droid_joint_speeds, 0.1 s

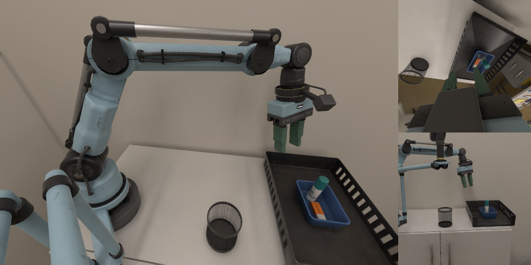R joints 24 30 94 -13 83 -99, 437 -247 1004, 2 -26 -97, 97 -23 8, 42. Camera 52 -370 1282, 48 65 -59, 80 -60 0

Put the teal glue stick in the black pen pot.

[0.07, 0.41, 0.05, -0.02, -0.15, -0.73, 0.56]
